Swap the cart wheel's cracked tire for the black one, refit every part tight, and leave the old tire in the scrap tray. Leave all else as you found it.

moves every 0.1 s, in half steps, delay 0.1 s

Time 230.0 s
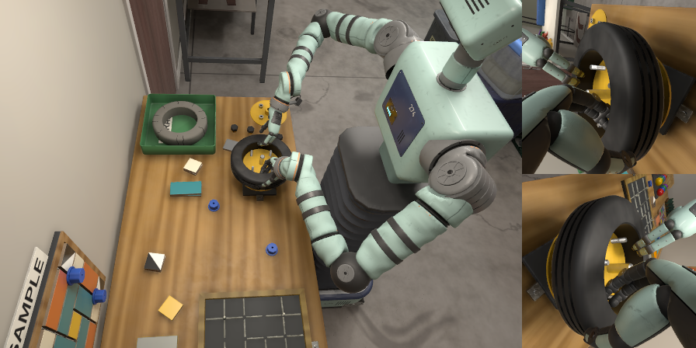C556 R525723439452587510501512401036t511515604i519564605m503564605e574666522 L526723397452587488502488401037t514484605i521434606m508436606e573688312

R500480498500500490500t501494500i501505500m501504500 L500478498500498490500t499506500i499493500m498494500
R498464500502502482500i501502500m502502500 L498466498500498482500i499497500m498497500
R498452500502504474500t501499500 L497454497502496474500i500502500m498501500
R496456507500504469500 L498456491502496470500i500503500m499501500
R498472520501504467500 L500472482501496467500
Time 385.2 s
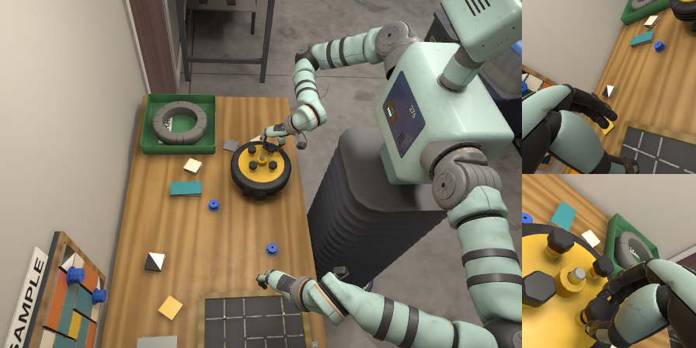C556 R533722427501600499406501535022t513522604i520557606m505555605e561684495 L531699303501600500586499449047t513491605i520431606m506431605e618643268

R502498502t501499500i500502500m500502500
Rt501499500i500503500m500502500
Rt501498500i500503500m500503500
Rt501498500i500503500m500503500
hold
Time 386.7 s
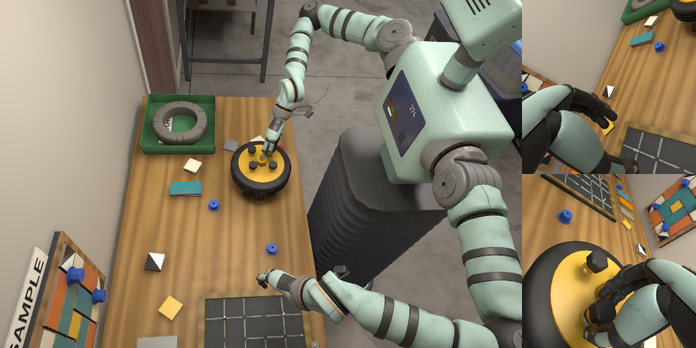C556 R533723427501600502455502411031t513518604i521562606m505561605e561655514 L531698304500600500586499449047t513491605i520431606m506431605e618643268

R495494503498420500500e474464478
R496496501500422500500e486522479
R502496500498410500500
R504496499498398500500
R502496498498392498500
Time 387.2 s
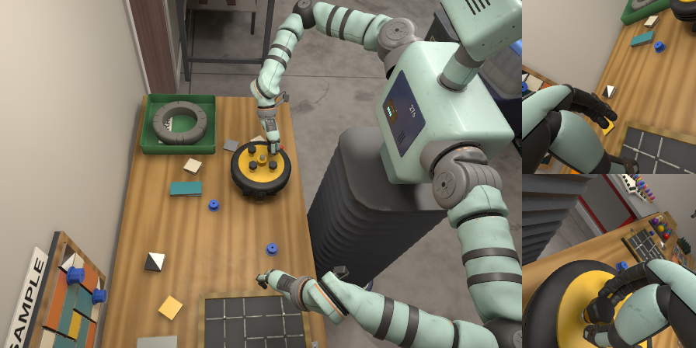C556 R532722427500600500535501406032t513518604i521562606m505561605e554650508 L531698304500600500586499449047t513491605i520431606m506431605e618643268

R502496498500390498500
R502496498500390500500
R502496498502390502500e461494414
R502496500502392502500
R503498503502392500500t500502500i499496500m500497500
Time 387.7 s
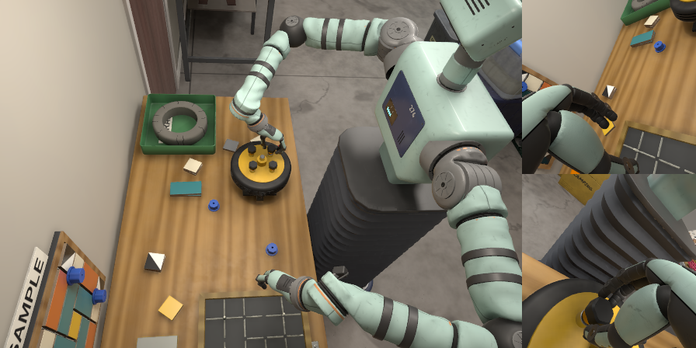C556 R532722426500600499599500484032t513518604i521562606m505561605e544654488 L531699304501600500586499449047t513491605i520431606m506431605e618643268

R503498503502392500500t500505500i499493500m500495500
R502496502502398502500m500495500
R502498502502434502500t500504500i500496500m500495500
Rt499499500i500499499m500495500
R501498504502496502500t500502499i500495498m500499499
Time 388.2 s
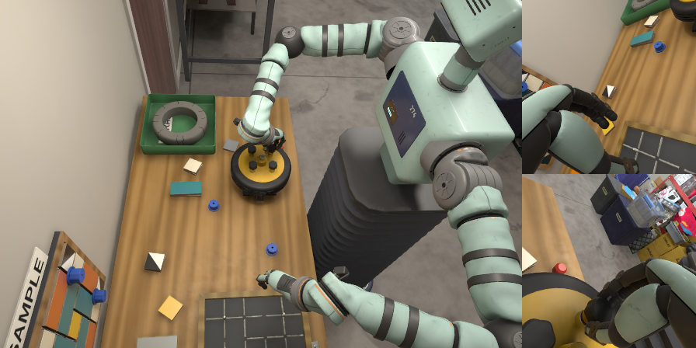C556 R533722426501600500580500560023t513521605i520558606m505556606e540653473 L531698304500600500586499449047t513491605i520431606m506431605e618643268

R499498504502504502500t500508498i499493498m500497498
R499498504500542502500t501514496i499491498m500495497
R500498502500586500500t501514496
R499498504500606500500t502513497i499491498m500494498
R501498504500610500500e518502569
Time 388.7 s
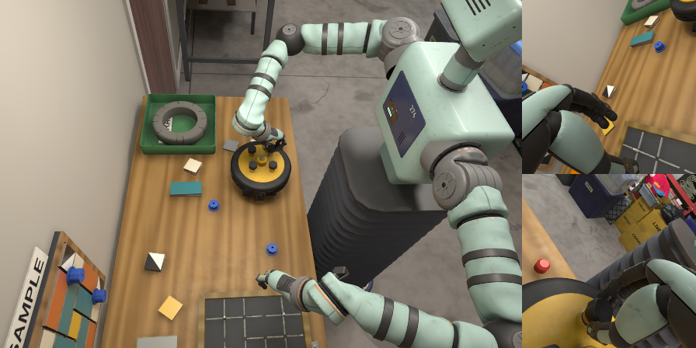C556 R532722426500600500598500522021t512523604i520557606m505556605e541653477 L531699304501600500586499449047t513491605i520431606m506431605e618643268

R501498504500610500500t503512497
R501498504500610500500
R501498504500610500500
R501498504500610502500e542492579
R501498504500610502500
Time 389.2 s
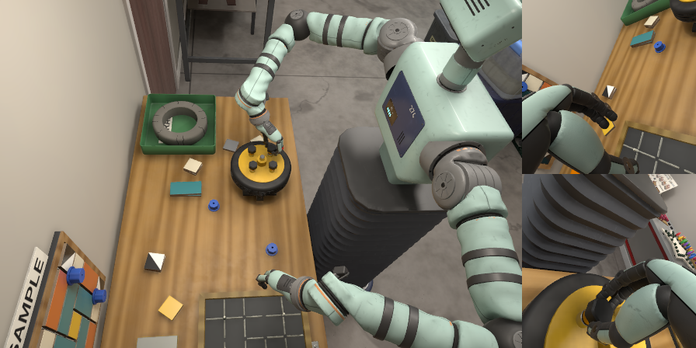C556 R532722426500600501568500427021t512522604i521556606m505555605e548654498 L531699304501600500586499449047t513491605i520431606m506431605e618643268

R501498506500610502500
R503498507500600500500
R503498505498586500500
R505498503498582500500e525512526
R508500502498590500500t504513497e544572532
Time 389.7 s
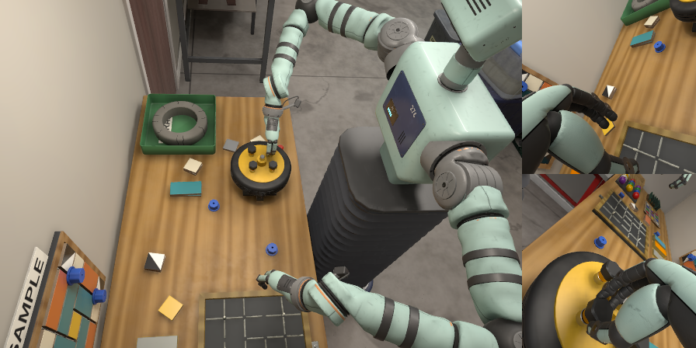C556 R532722427501600501482502402021t512522604i521556606m505555605e556647511 L531699303500600500586499449047t513491605i520431606m506431605e618643268

R505500503500598502500e543596517
R505498503499606504500
R506498501499610504500
R504498499500610502500
R504498499500610502500
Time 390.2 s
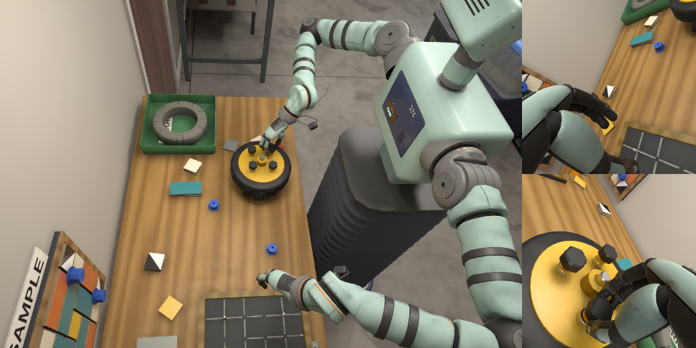C556 R533722427501600500408501460021t513523604i521557606m505555605e564668512 L531698304500600500586499449047t513491605i520431606m506431605e618643268

R504498499502608502500
R504498499502602502500t503510497i498492498m500495498e507586403
R502496498502564502500t501504499i499497499m500498499
Rt499500500i500501500m500501500
Rt500499500m500501500
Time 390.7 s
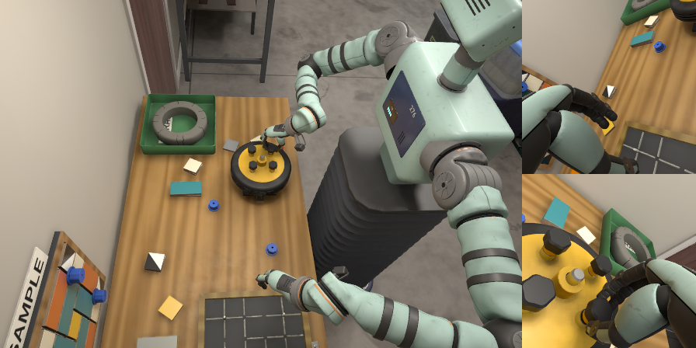C556 R533722427501600500407501537022t513522604i520557606m505556605e565689492 L531699304501600500586499449047t513491605i520431606m506431605e618643268

R502498500500496502500t501499500i500502500m500502500
R502498502500462500500t501498500i500503500m500502500
R502498502500420500500t501496500i500504500m500504500
R500496502500398500500t500497500
R501496504498392500500
